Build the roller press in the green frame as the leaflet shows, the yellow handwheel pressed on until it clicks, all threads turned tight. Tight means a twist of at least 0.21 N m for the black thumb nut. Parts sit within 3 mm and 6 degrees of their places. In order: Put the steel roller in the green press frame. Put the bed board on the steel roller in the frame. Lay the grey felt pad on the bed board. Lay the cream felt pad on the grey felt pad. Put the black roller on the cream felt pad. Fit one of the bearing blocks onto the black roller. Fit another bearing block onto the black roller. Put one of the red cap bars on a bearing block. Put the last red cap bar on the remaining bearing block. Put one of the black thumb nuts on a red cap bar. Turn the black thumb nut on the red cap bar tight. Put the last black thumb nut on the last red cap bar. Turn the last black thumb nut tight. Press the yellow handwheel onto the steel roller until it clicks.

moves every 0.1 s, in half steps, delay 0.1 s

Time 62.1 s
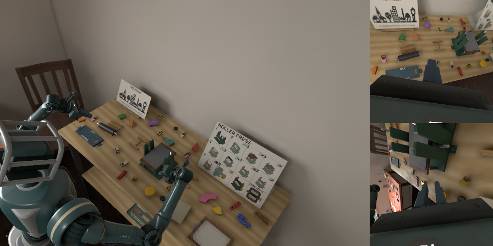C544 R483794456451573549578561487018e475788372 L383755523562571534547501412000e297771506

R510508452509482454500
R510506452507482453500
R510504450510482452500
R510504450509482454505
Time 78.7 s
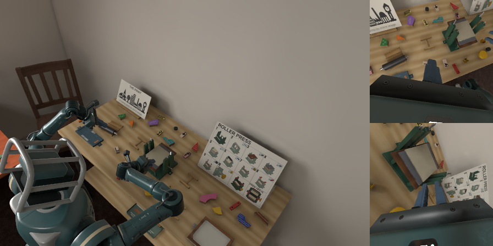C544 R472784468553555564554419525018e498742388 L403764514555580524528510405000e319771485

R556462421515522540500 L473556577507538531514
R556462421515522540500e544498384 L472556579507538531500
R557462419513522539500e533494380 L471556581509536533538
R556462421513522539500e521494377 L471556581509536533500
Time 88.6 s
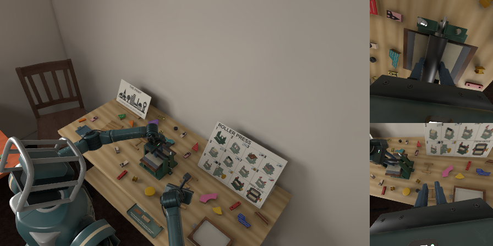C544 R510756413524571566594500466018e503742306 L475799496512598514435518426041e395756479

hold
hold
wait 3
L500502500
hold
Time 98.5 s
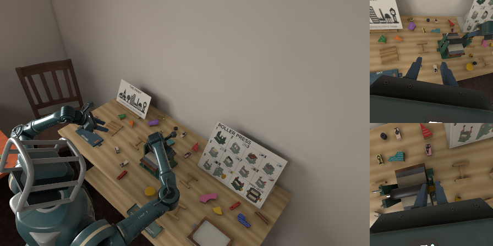C544 R491785484528590533576501435020e493742394 L407755502562571534548500412047e308754484

R500508500
R500508500
R500510500
R500510500
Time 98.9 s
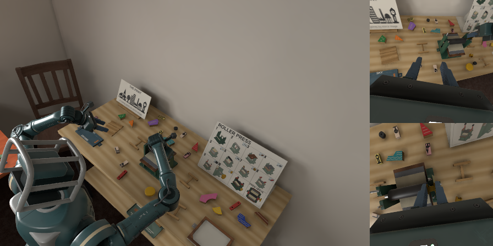C544 R491787484528590533576501435020e493743394 L407755502562571534548500412047e308754484

R500510500
R500510500
R500510500
R500510500
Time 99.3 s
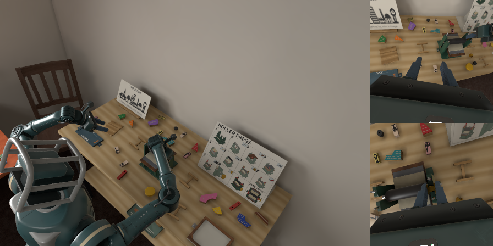C544 R491790484528590533576500435020e493745394 L407755502562571534548500412047e308754484

R500510500
R500510500
hold
R500510500
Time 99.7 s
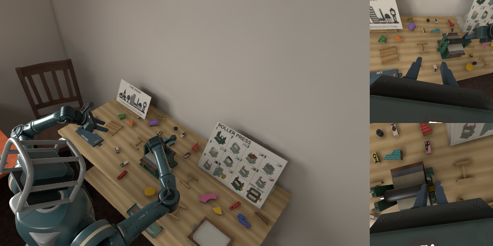C544 R491791484528590533576501435020e494745393 L407755502562570534548500412047e308754484

hold
hold
R500500500500500500500
hold
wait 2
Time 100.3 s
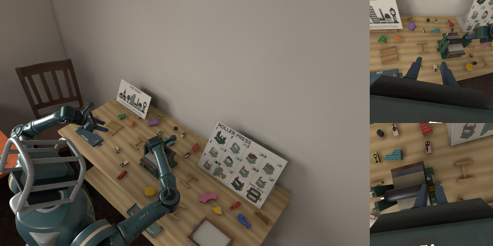C544 R491791484528590534576501435020e494745393 L407755502562571534548500412047e308754484

R502502501500500500512
hold
hold
hold
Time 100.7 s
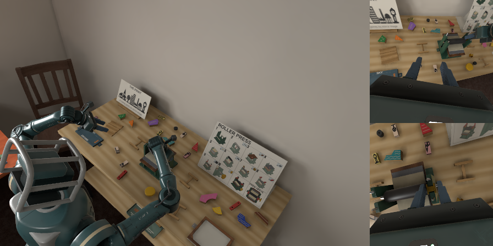C544 R491791484528590534576501435032e494745393 L407755502562571534548500412047e308754484

hold
hold
R496496499498500499500 L508504497
R495488496 L517510489499502502500
R495466492 L534518479499502504500
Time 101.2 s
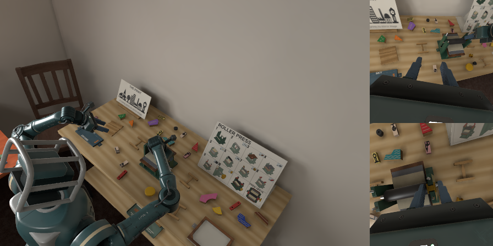C544 R490790484528590533576500435032e494745393 L408756502562571534548500412047e308755484

R495444485500498500500 L551526468496500505500
R501438470501496498500 L565534459495500507500
R509444450503494497500 L574540451496500509500
R519456428508490497500 L583544446496500511500
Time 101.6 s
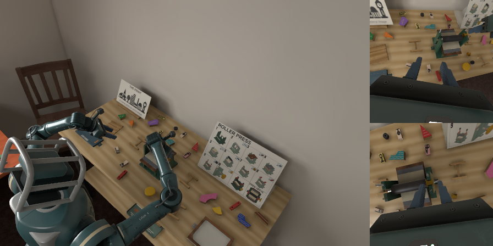C544 R490779479528590534577500436032e496740391 L420762494559574531547500412047e322760489

R528466410510488495500 L583544446496500509500
R531470403511486494500 L584544444495502509500
R531470403511484494500 L583542446495502509497
R531470403511484494500 L582542448495500509500
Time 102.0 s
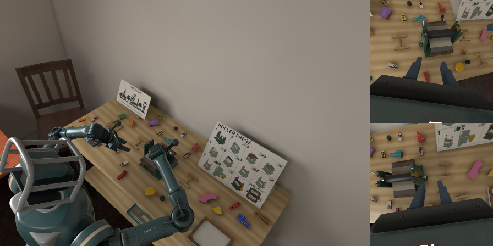C544 R496771459528585544583501444032e507738370 L438772482553580528546500411047e347765493

R531470403511486494500 L583544446495500509497
R531470403511486494500 L583542446496500509500
R530470404511486494500 L583542446496502509500
R530470404511486494500 L583544446495502509500
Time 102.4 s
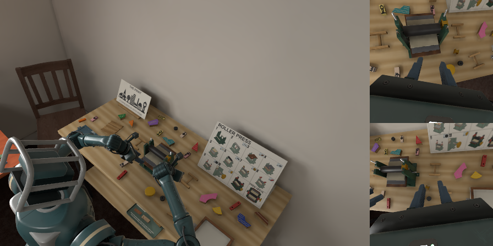C544 R503764438528579555589501454032e512740343 L457781470547584526546501411043e369768489

R529472408511486494500 L581544445495500507497
R524476419508488495500 L580542447495500507500
R521480435506490496500 L579540451495502507500
R514486458505492498500 L572544457495502507500
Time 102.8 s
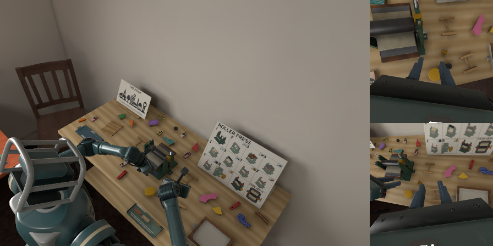C544 R508758418525573563593500463032e507742316 L475791458542588522546501411040e388769480

R509492478503496499500 L564548462496500505500
R504496491 L547552477497500503500
R501498496 L531550493
R501500498500500500500 L515538499
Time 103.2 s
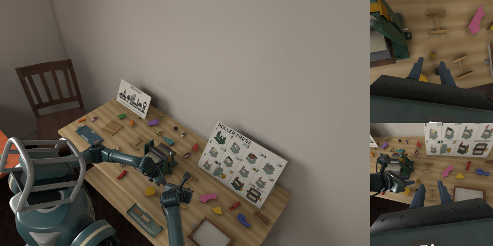C544 R510756414524572565594500466032e504742308 L487802451538590520545501411040e400770470

L506524500
L502512501
L501506503
L501502503499500502500
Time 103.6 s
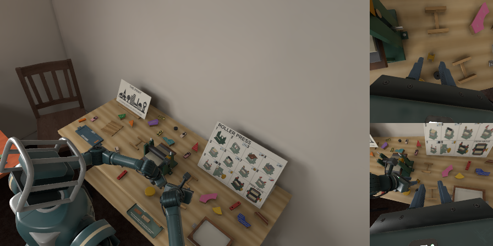C544 R510756413524572565594500466032e504742307 L489807451538590520545500411040e400772469

L499500502
hold
hold
hold
L504508501500502500500
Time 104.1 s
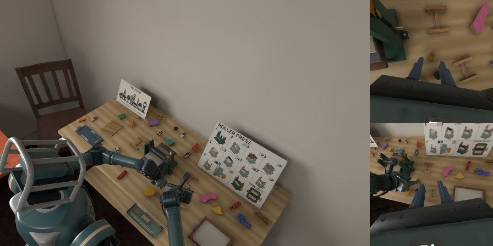C544 R510756413524572565594500466032e504742307 L489807451538591519545500411040e400772468

L506518502500504500500
L509528504498506499500
L513534505498506499500
L515536506
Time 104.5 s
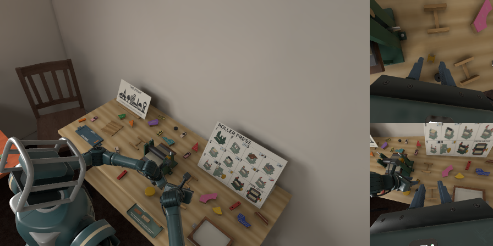C544 R510756413524572565594500466032e504742307 L490810452538591518543500410040e400774468

L513532505
L511526504
L507518503
L504510501
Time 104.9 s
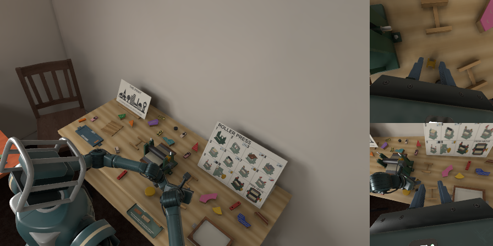C544 R510756413524572565594500466032e504742307 L493817453538591517541500409040e401776466

hold
hold
hold
L500500500500500500460
hold
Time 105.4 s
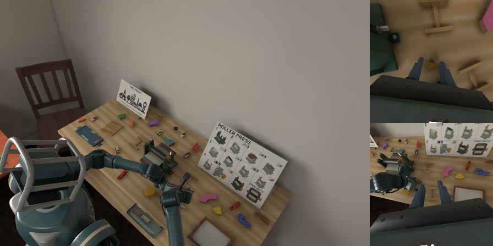C544 R510756413524572565594500466032e504742307 L494819453539591517541500409040e401776466

hold
hold
hold
hold
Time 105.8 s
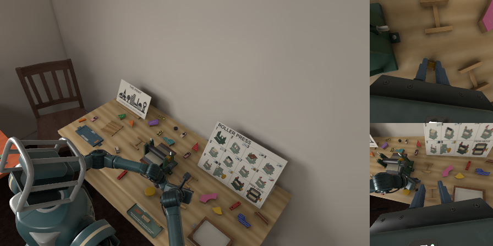C544 R510756413524572565594500466032e504742307 L494819453539591517541500409020e401776466

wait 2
L500496500
L500486500
L497472501
L490460505
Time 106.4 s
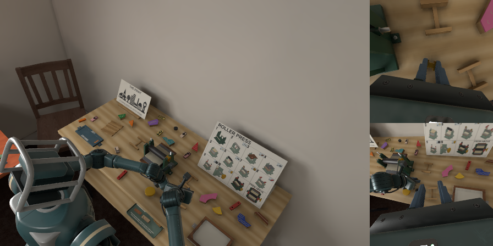C544 R510756413524572565594500466032e504742307 L494817453538591517541500409020e401775466

L475452510500498500500
L453450516500494500500
L436452522500490500500
L424454531500488500500e447502542
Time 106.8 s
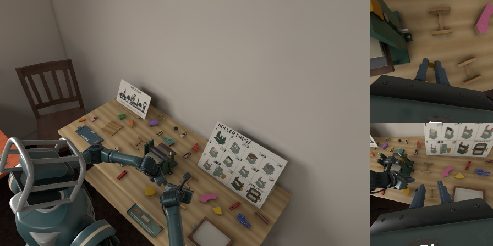C544 R510756413524572565594500466032e504742307 L486806456538590518544500410020e398773471

L418454539500488500500
L420450546499486502500
L428448554499484502500
L438446560499482502500
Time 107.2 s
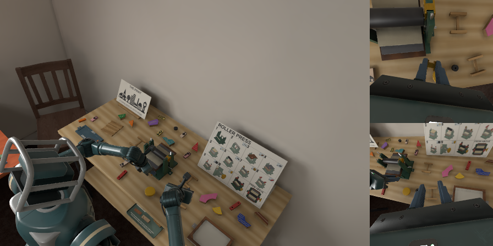C544 R510756414524572565594500466032e504742307 L469795465537590522553499415020e385772480

L450444569499482502500
L461442573500482500500e464450531
L476442579500482500500e473446526
L487442583500482500500
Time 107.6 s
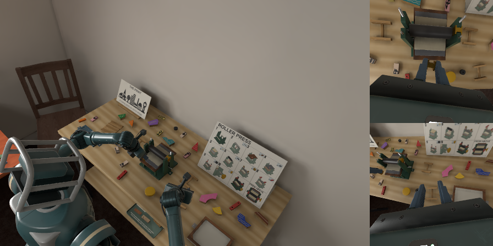C544 R510756413524572565594500466032e504742307 L459783480533591527564499423020e376764488

L499448587500484500500
L510452585500486500500
L517462579502488501500
L518478569503490499500
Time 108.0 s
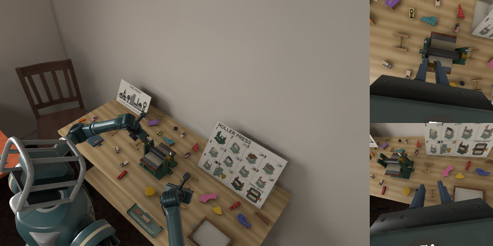C544 R510756414524572565594500466032e504742307 L459772499529591530573499432020e375755490

L514502553501492498500
L508526529
L504534512
L502528505
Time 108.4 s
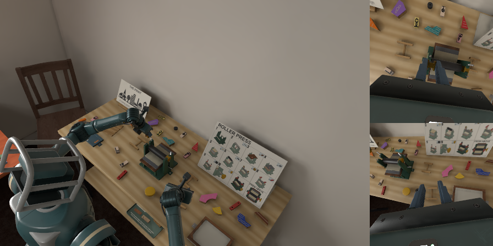C544 R510756414524572565594500466032e504742307 L462774509528591531576499435020e377753489

L500516500
L501508498
hold
L500502500
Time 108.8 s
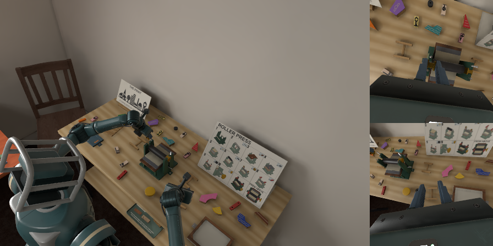C544 R510756413524572565594500466032e504742307 L462777509528591531576499435020e377755489

hold
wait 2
L498506499502500501500
L498516499
L498524499
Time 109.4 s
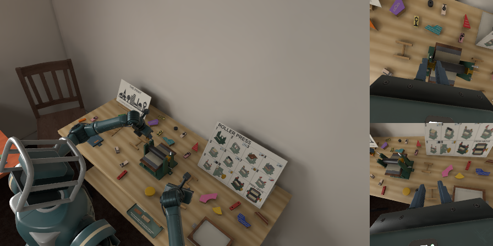C544 R510756413524572565594500466032e504742307 L462778509528591532576500435020e376755489

L500526500
L500524500
L500520500
hold
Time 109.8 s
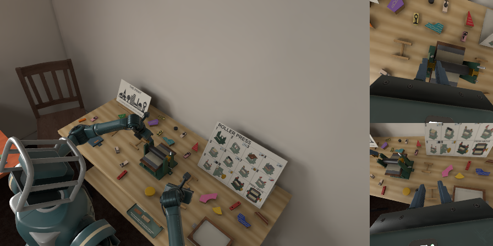C544 R510756413524572565594500466032e504742307 L462783509528591532576500435020e375758489

hold
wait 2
L500500500
L500504500
L500508500
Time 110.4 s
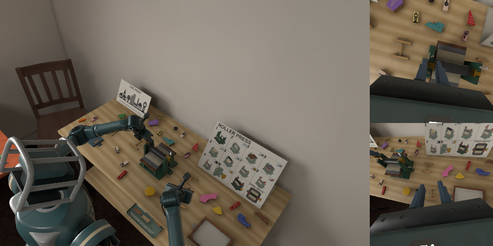C544 R510756413524572565594500466032e504742307 L462785509528591532576500435020e375759489

L500508500
L500510500
L500510500
L500510500
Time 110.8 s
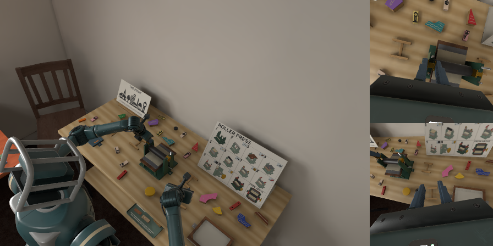C544 R510756413524572565594500466032e504742307 L462786509528591532576500435020e375760489

L500510500
L500510500
L500510500
L500510500
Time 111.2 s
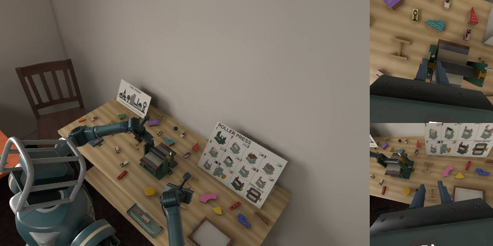C544 R510756413524572565594500466032e504742307 L462789509528591532576500435020e374761489

L500510500
L500508500
L500510500
L500510500
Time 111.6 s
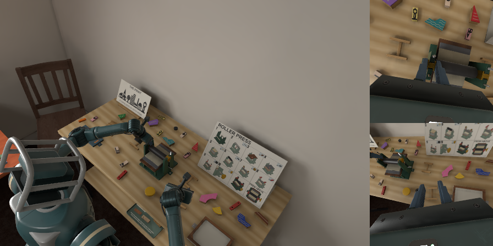C544 R510756413524572565594500466032e504742307 L462791509528591532576500435020e374762489

L500510500
L500512500
L500514500
L502500501500500500500
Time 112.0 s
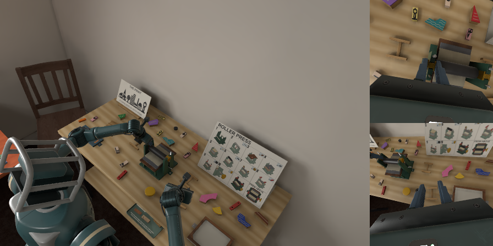C544 R510756413524572565594500466032e504742307 L461791509528590533576500435020e374762489

hold
hold
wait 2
L502502501500500500512
hold
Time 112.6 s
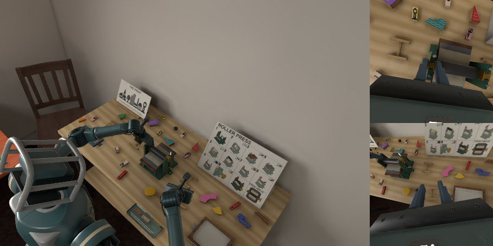C544 R510756413524572565594500466032e504742307 L461791509528590532576500435020e374762489

L500500500
hold
hold
hold
R508506501500502500500 L498492499
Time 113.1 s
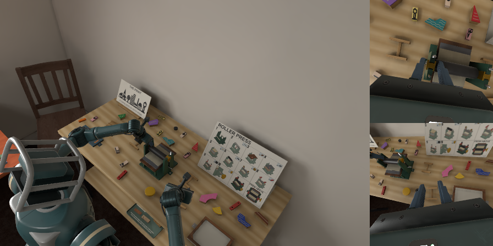C544 R510756413524572565594500466032e504742307 L462792509528590532576500435032e374762489

R518512505499504502500 L497480497
R532522506497510501500 L494462493
R548534510497514501500 L488446491
R563546514497518503500 L478438490501504496500
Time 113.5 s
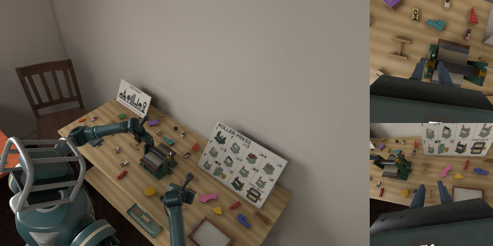C544 R514759414526572564592500462032e504742308 L461787508528590532576500435032e374760489

R575556516494522504500 L461442489504506495500
R582558516495524502500 L436450493507510492500
R583560517495524502503 L419458493509516488500
R583560517495526502500 L409462493511518489500
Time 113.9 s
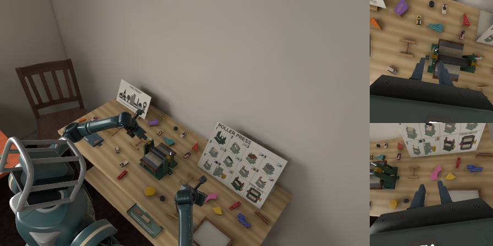C544 R530770418534575556585501448032e506745313 L452774506534588534573499431032e365757493

R585560518495526502504 L409462493511518487500
R585560518495524502500 L409462493509520486500
R584560515494524504500e513510554 L407462492509520486500
R584560515494526504500 L409464493511518487500
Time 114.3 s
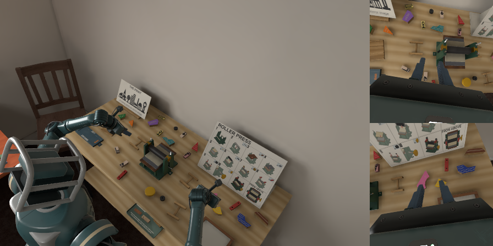C544 R549784421541579546574500433038e510749323 L432765505547581535562498422032e341757494

R582556516495526502500 L415464493511516489500
R573560515495522502500 L427468494508514490500
R565558514497518501500 L440476494505512491500
R546556513500512500500 L461484496504510495500
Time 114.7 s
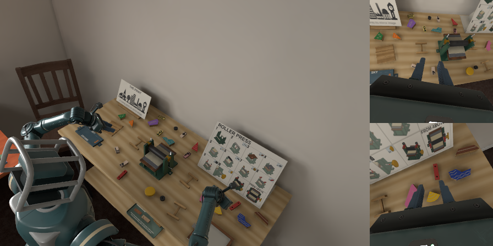C544 R566797425546582534561499420038e512752337 L413758503558573535552500414032e315753488

R530552511500506500500 L479490498
R518538509 L491496501501502498500
R509520505 L496498500
R502508501
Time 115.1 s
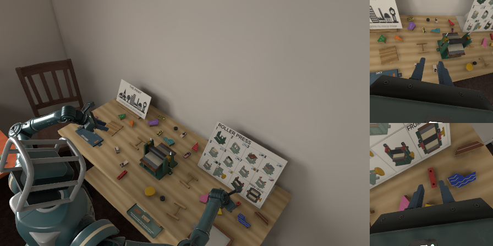C544 R574809427547582531556499417038e511756345 L407755503562571534548500412032e306751483

R500504500 L500500500
hold
hold
hold
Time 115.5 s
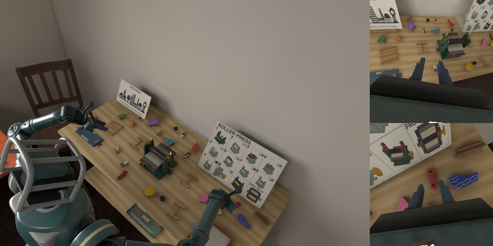C544 R574810427547582531556499417038e511757345 L407755503562571534547500412032e306750483

R507506505
R512514507500498500500
R520524510
R525528514503498499500
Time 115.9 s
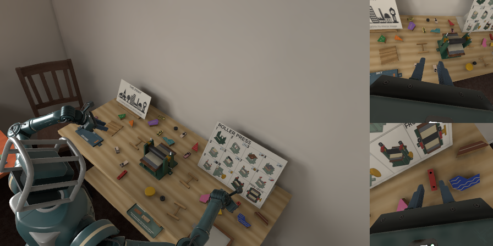C544 R576812428547582532557499418038e511758347 L407755503562571534548500412032e306750483

R522530515
R519530512500498500500
R515524510
R510518508
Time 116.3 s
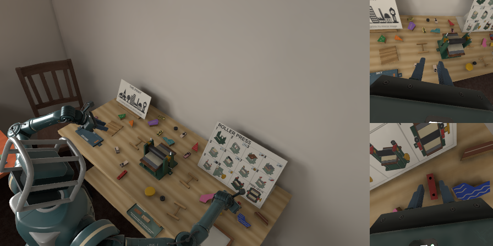C544 R581819431546582533558500418038e510761354 L407755503562571534548500412032e306750483

R505510504
hold
hold
R500500500500500500462
